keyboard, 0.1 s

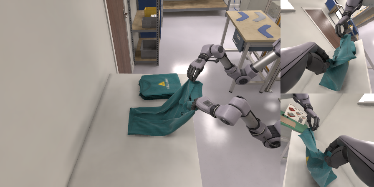R 305 763 950, -30 89 -35, -59 -46 -67, 0, tips 16 47 120, 22 63 126, 5 62 126, -12 56 122, -30 55 110. L 277 761 697, -22 89 41, 42 46 -78, 0, tips 14 -49 119, 22 -61 126, 5 -61 126, -11 -54 122, -30 -55 109. Base. Camera 1868, -4 67 74, 100 6 0

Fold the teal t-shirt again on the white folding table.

R> x1
